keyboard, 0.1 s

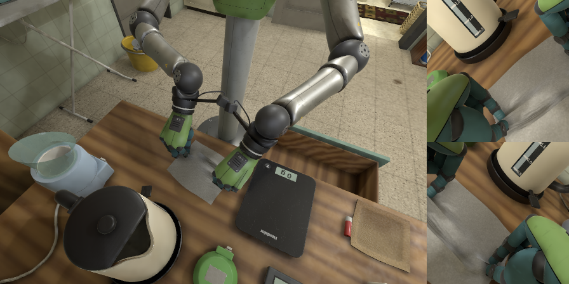R -72 513 297, 5 100 -1, -39 1 -92, 0, tips 15 37 125, 17 51 125, 6 44 71, -10 40 63, -21 39 57. L 41 515 211, -5 100 2, 72 2 70, 0, tips 16 -40 123, 16 -55 124, 7 -45 63, -10 -43 56, -22 -42 51. Camera 1388, 2 83 55, 100 -2 0

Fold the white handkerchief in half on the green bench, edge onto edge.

R> little 0 0 -1
